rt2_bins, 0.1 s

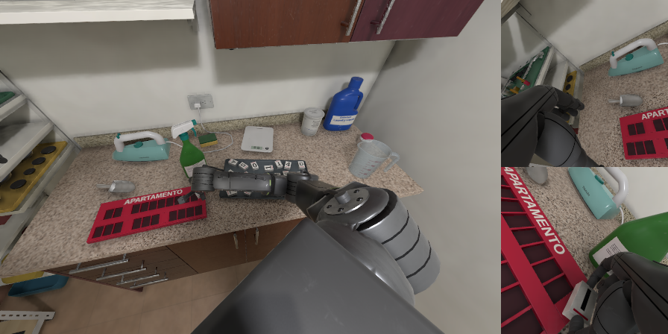R 520 -139 963, 0 1 -100, 100 -9 0, 22, tips 13 15 91, 14 63 91, 5 37 53, -8 34 48, -18 35 43. L 546 166 1296, 0 0 -100, -100 0 0, 81, tips 13 10 103, 18 -89 104, 3 -90 105, -11 -90 102, -24 -88 86. Base. Head -41 48. Camera 113 -51 1524, 50 -44 -75, -66 -75 0

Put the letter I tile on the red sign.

0 138 144 127 126 129 115 231 128 128 128 128 128 128 128 128 128 128 128 128 128 128 128 128 128 128 128 128 128 0 128 128 128 128 128 128 128 128 128 128 128 128 128 128 128 128 128 128 128 128
